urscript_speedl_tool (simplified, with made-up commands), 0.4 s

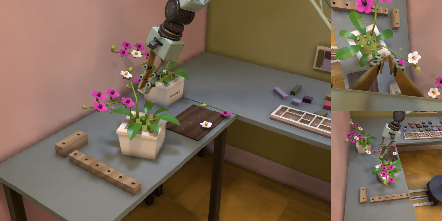R -77 685 1442, -39 92 9, -60 -33 73, 18. Camera 921, 0 49 87, 100 -1 0

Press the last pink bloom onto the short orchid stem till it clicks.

speedl(in_tool([-0.028, -0.011, -0.055, 0.03, -0.02, 0.00]), a=5)
rq_move(219)
